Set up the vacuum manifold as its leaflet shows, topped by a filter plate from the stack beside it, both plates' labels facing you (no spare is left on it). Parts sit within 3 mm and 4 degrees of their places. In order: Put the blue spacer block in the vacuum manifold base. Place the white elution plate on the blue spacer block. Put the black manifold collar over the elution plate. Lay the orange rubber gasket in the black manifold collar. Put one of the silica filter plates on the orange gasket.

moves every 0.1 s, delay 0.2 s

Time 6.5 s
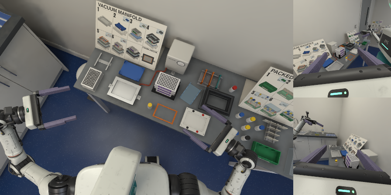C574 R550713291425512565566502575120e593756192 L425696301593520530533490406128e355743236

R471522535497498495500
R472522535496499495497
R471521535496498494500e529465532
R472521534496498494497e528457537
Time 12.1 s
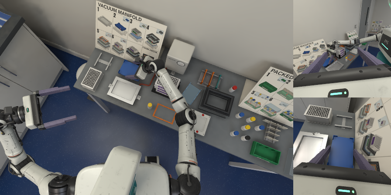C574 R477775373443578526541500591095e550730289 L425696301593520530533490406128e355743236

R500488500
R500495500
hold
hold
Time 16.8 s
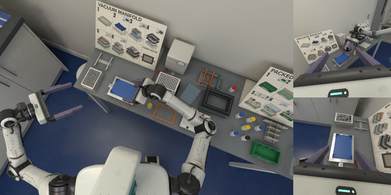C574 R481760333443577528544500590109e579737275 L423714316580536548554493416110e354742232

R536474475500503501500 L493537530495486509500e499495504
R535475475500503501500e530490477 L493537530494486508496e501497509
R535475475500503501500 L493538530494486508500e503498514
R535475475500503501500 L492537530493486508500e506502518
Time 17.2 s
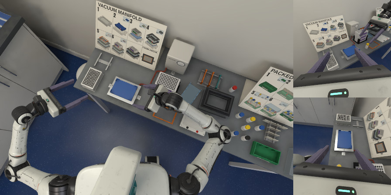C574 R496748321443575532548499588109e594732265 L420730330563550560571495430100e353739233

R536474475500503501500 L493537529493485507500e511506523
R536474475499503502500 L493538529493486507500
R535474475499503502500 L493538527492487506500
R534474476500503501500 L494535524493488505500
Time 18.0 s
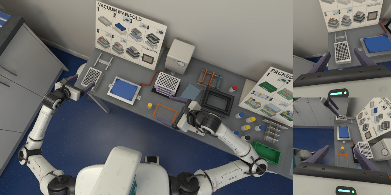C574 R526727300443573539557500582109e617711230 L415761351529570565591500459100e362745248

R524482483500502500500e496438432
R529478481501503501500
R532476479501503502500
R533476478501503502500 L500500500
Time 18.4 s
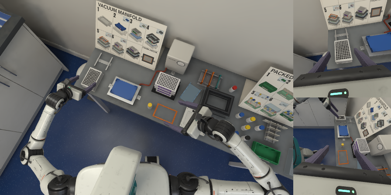C574 R535719293445573541559500581109e615687203 L415764352529571565592500460100e363746248

R528480481500503501500
R520486485
R511493491
R504498497500500500500
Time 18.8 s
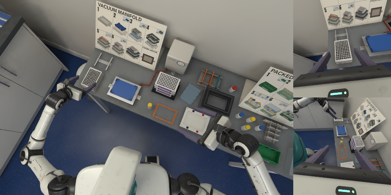C574 R548709284445570545563500578109e609686186 L415764352529571565592500460100e362746248

hold
hold
L504509508
L508518516
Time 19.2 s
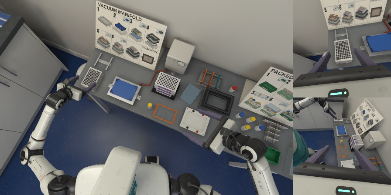C574 R550708282445570545563500578109e609687185 L415764352528571565592500460100e362746248

L509521518
L507519516
L505516513
L504513511
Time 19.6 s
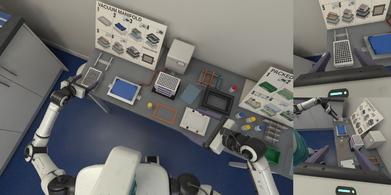C574 R550708282445570545563500578109e609687185 L418772358529571564592500460100e368750252

L503507506
hold
L500500500
L499500500500499500479
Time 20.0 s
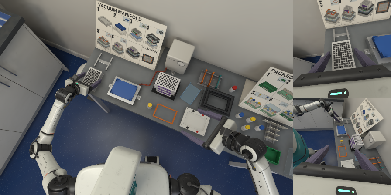C574 R550708282445570545563500578109e609687185 L420776362528571565592500460100e370751253

hold
L500500500500500500500
hold
hold
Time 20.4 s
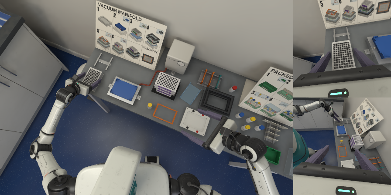C574 R550708282445570545563500578109e609687185 L420776362528571565592500460082e370751253

hold
L500500500500500500496
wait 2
L500492500500500500490
L500484500
L500476500
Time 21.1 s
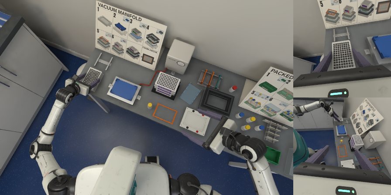C574 R550708282445570545563500578109e609687185 L420775362528571565592500460082e370751254

L500474499
L500477500
L500483501
L500491500
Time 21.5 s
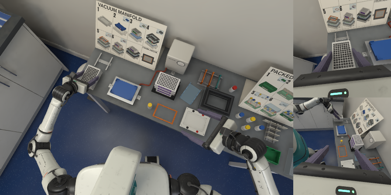C574 R550708282445570545563500578109e609687185 L420765362528571565592500460081e369747257

hold
L500499500
hold
L501499500
L504497499500496500500
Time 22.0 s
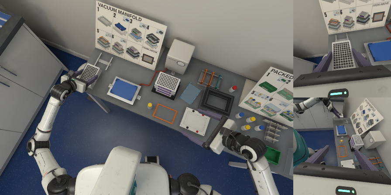C574 R550708282445570545563500578109e609687185 L420762362528571565592500460081e369746257

L509494497501491500500
L514492495500487500500
L516491494500485500500
L517490495500484500500
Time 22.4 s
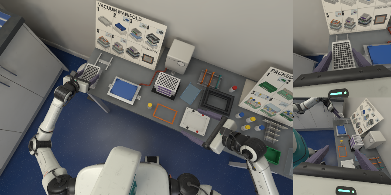C574 R550708282445570545563500578109e609687185 L423760360520571568596500472081e372747260

L517491495500483500500
L517493494500482500500e524499520
L518494494500483500500e522493521
L518495494500483500500e522490522
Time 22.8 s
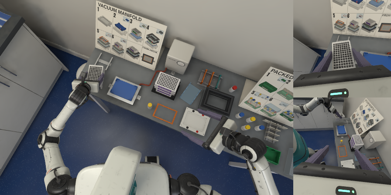C574 R550708282445570545563500578109e609687185 L431757358501571571600500498081e382748267

L517497493500483500500e523488523
L517497493500483500500e524487522
L517498493499483500500e526484522
L518499493499483500500e527482521
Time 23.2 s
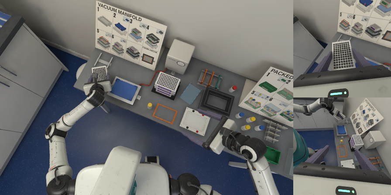C574 R550708282445570545563500578109e609687185 L437755355485570569598500521081e389745274

L519499493500483500500e527480519
L520500492500484500500e523468521
L520501491500484499500e518449523
L517501492500483499500e520445520
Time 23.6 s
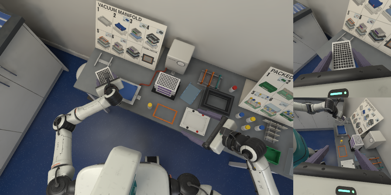C574 R550708282445570545563500578109e609687185 L447755351465570562587501549081e404733286

L516501492499482499500e530451515
L518501491499482499500e534461509
L519500491500483499500e539471505
L518502491500483499500e541479502
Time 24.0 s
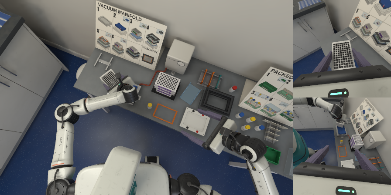C574 R550708282445570545563500578109e609687185 L453755348451570551573501568081e413715292

L518502491500483500500e541484498
L518503492500485500500e539490496
Re499498498 L517504493500486499500e537494493
L513510495500490499500e529499494
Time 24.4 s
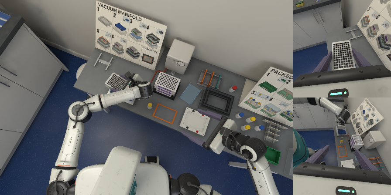C574 R550708282445570545563500578109e609686185 L462756344438570535550501587081e435704291

L508512497500494500500e517500494
L503508499e509501498
Le502501500
Re501502501 L500500500500500499500
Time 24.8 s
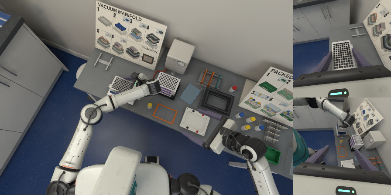C574 R550708282445570545563500578109e609686184 L466760342435571527540501592081e444704289

hold
L500500500
hold
hold
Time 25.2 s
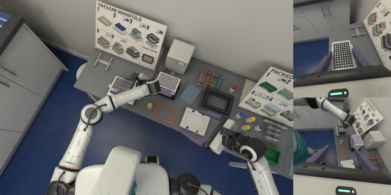C574 R550708282445570545563500578109e609687185 L466760342435571527539501592081e444704289

hold
L500505500501500500500e501500500
L500509499e502500500
L500510499501500500500e501499499
L500509500e502501500
L500507500e501500499
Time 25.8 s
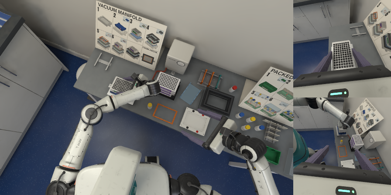C574 R550708282445570545563500578109e609687185 L466763342435571528539500592081e444704289

L500505500e501500500
L500502500e501501501
hold
hold
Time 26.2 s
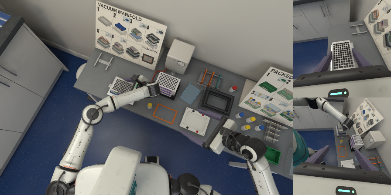C574 R550708282445570545563500578109e609687185 L466766342435571528539499592081e444704289

L500502500500500500514
hold
hold
hold
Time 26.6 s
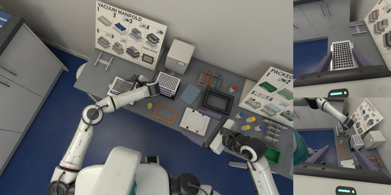C574 R550708282445570545563500578109e609687185 L466766342435571528539500592094e444704289

hold
hold
R510506506500499500500 L504489498
R520513512500498500504 L508479496
R528519516500496500500 L502477495500503500500
